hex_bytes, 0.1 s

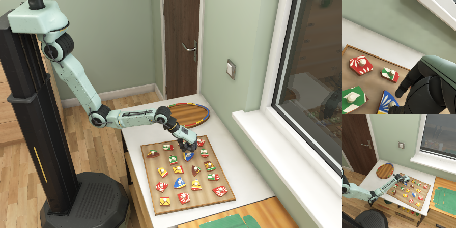R 68 1212 1294, 0 100 0, 99 0 -16, 9, tips 19 36 149, 21 76 150, 8 52 90, -13 48 80. Base. Camera 2025, -1 60 80, 100 2 0

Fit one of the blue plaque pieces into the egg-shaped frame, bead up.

800800800800800800EB3800800800800800800800800800800800800800800800
